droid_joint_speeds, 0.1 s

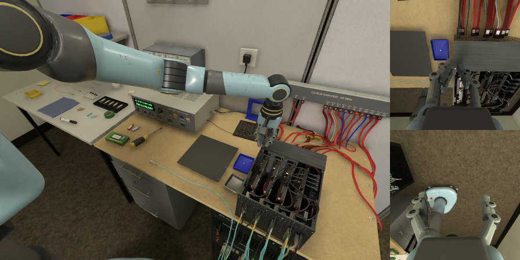R joints 29 0 86 0 -115 0, 516 -241 954, 0 0 -100, 0 -100 0, 104. L joints 11 57 60 56 -83 62, 360 686 902, 1 1 -100, 100 -4 1, 10. Torso joints 560. Camera 423 132 1419, -42 63 -65, 86 51 -6

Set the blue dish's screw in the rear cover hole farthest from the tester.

[-0.01, 0.00, 0.02, 0.00, -0.01, 0.00, 0.00, -0.72, 0.42, 0.48, 0.61, 0.25, 0.37, 0.90, 0.000]
